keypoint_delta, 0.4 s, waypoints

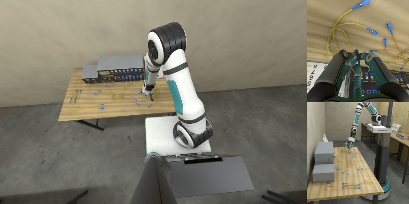R -58 845 482, -13 96 25, -83 -24 51, 28, tips 0 -11 146, 9 2 146, 17 23 141, -17 22 141, -10 0 147. Base. Camera 950, 0 91 41, 100 0 0

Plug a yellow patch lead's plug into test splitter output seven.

R483506515498485552493492511t500505497i491498496m500500500r500500500l508499496
